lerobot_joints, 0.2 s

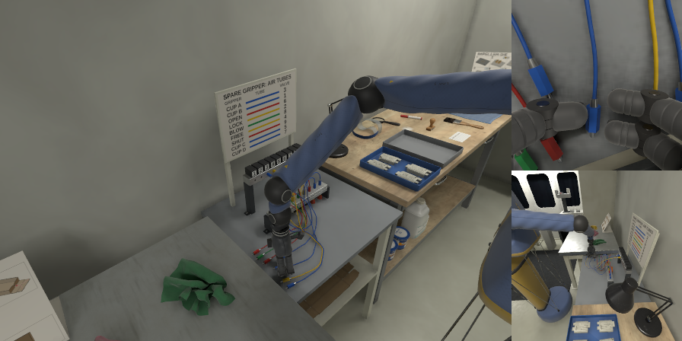R joints 82 -1 -122 81 -59 -3 26, 694 140 14, 0 0 -100, -84 55 0, 15, tips 0 -20 159, 15 18 160, -15 18 160. Torso joints 937. Base. Camera 176 684 941, 63 -55 -54, -69 -72 -7
{"j1.pos": 82.3, "j2.pos": -0.5, "j3.pos": -121.6, "j4.pos": 80.7, "j5.pos": -58.6, "j6.pos": -2.9, "j7.pos": 25.8, "grip.pos": 10, "thumb_x.pos": 0.0, "thumb_y.pos": -19.5, "thumb_z.pos": 158.6, "index_x.pos": 15.2, "index_y.pos": 18.1, "index_z.pos": 160.0, "middle_x.pos": -15.2, "middle_y.pos": 17.9, "middle_z.pos": 159.6, "t1.pos": 936.7, "forward.pos": 0.0, "left.pos": 0.0, "turn_left.pos": 0.0}

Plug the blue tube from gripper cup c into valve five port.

{"j1.pos": 81.8, "j2.pos": -0.6, "j3.pos": -121.8, "j4.pos": 80.2, "j5.pos": -58.2, "j6.pos": -3.4, "j7.pos": 25.5, "grip.pos": 10, "thumb_x.pos": 0.0, "thumb_y.pos": -19.4, "thumb_z.pos": 158.6, "index_x.pos": 15.2, "index_y.pos": 18.0, "index_z.pos": 159.5, "middle_x.pos": -15.2, "middle_y.pos": 18.0, "middle_z.pos": 159.6, "t1.pos": 936.7, "forward.pos": 0.0, "left.pos": 0.0, "turn_left.pos": 0.0}
